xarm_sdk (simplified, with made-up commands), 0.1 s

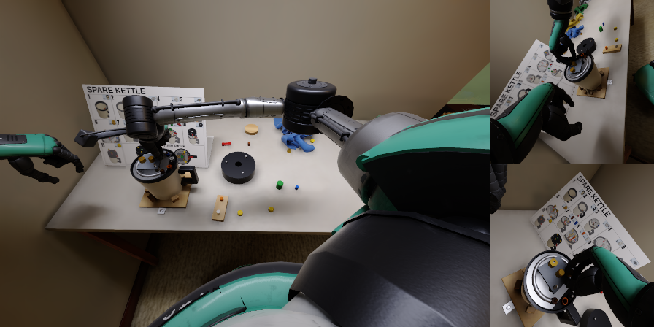R 522 -13 174, 1 0 -100, 100 -6 1, 4, tips 15 37 124, 26 62 127, 6 49 121, -10 40 66, -21 39 59. L 544 202 198, 1 0 -100, -16 99 0, 22, tips 15 -21 124, 15 -73 125, 6 -43 74, -10 -40 66, -21 -39 60. Base. Head -32 48. Camera 89 -42 567, 52 -35 -77, -53 -85 3
right.set_servo_cartesian([522.3, -12.9, 174.1, 179.7, -0.3, 86.7])
right.set_gripper_position(35)
right.move_thumb(14.9, 36.8, 124.4)
right.move_index(25.8, 62.1, 126.7)
right.move_middle(5.5, 49.4, 121.1)
right.move_ring(-9.6, 40.2, 65.8)
right.move_little(-21.2, 39.4, 59.4)
left.set_servo_cartesian([544.0, 201.9, 198.1, 179.9, 0.4, -170.8])
left.set_gripper_position(195)
left.move_thumb(14.8, -20.8, 124.1)
left.move_index(15.5, -72.5, 125.2)
left.move_middle(6.1, -43.1, 74.3)
left.move_ring(-9.7, -40.1, 66.0)
left.move_little(-21.1, -39.1, 59.8)
base.move(0.0, 0.0, 0.0)
head.move(-32.0, 48.0)

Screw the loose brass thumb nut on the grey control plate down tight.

right.set_servo_cartesian([524.9, -13.2, 172.0, 179.7, -0.3, 86.4])
right.set_gripper_position(97)
right.move_thumb(14.7, 36.6, 124.4)
right.move_index(21.4, 49.2, 122.6)
right.move_middle(8.6, 75.9, 130.8)
right.move_ring(-9.7, 40.0, 65.8)
right.move_little(-21.1, 39.5, 59.1)
left.set_servo_cartesian([545.1, 201.7, 197.5, 179.9, 0.3, -170.8])
left.set_gripper_position(197)
left.move_thumb(14.6, -20.9, 124.1)
left.move_index(15.4, -71.4, 125.6)
left.move_middle(6.1, -43.3, 74.2)
left.move_ring(-9.8, -40.1, 65.1)
left.move_little(-21.5, -39.7, 59.3)
base.move(0.1, 0.1, 0.0)
